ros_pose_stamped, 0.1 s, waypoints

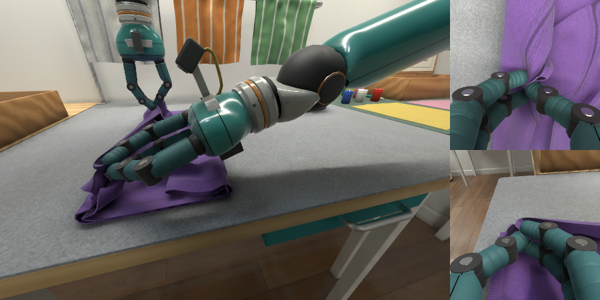R 354 46 820, 0 94 -35, 100 0 -1, 0, tips 0 -5 145, 12 3 146, -12 4 147. L 611 41 840, 2 0 -100, 0 -100 0, 0, tips 0 8 146, 12 -5 147, -12 -3 148. Base. Head -15 28. Camera 181 -24 920, 85 -23 -47, -26 -97 0
right_pose: {position: {x: 0.3544, y: 0.0465, z: 0.8196}, orientation: {x: -0.585, y: -0.578, z: -0.399, w: 0.406}}
right_gripper: {position: 0.0000}
right_thumb: {thumb_x: 0.0000, thumb_y: -0.0048, thumb_z: 0.1450}
right_index: {index_x: 0.0115, index_y: 0.0032, index_z: 0.1457}
right_middle: {middle_x: -0.0115, middle_y: 0.0040, middle_z: 0.1474}
left_pose: {position: {x: 0.6109, y: 0.0409, z: 0.8396}, orientation: {x: -1.000, y: -0.002, z: -0.012, w: 0.000}}
left_gripper: {position: 0.0000}
left_thumb: {thumb_x: 0.0000, thumb_y: 0.0085, thumb_z: 0.1456}
left_index: {index_x: 0.0115, index_y: -0.0053, index_z: 0.1470}
left_middle: {middle_x: -0.0115, middle_y: -0.0034, middle_z: 0.1476}
base: {forward: 0.0000, left: 0.0000, turn_left: 0.000}
head: {pan: -0.263, tilt: 0.489}

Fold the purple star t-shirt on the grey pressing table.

right_pose: {position: {x: 0.3542, y: 0.0455, z: 0.8195}, orientation: {x: -0.585, y: -0.578, z: -0.399, w: 0.406}}
right_gripper: {position: 0.0003}
right_thumb: {thumb_x: 0.0000, thumb_y: 0.0221, thumb_z: 0.1271}
right_index: {index_x: 0.0115, index_y: -0.0176, index_z: 0.1340}
right_middle: {middle_x: -0.0115, middle_y: -0.0202, middle_z: 0.1333}
left_pose: {position: {x: 0.6107, y: 0.0313, z: 0.8342}, orientation: {x: -0.996, y: -0.005, z: -0.034, w: 0.086}}
left_thumb: {thumb_x: 0.0000, thumb_y: -0.0207, thumb_z: 0.1273}
left_index: {index_x: 0.0115, index_y: 0.0168, index_z: 0.1339}
left_middle: {middle_x: -0.0115, middle_y: 0.0208, middle_z: 0.1332}
base: {forward: -0.0002, left: -0.0001, turn_left: 0.000}
head: {pan: -0.256, tilt: 0.486}
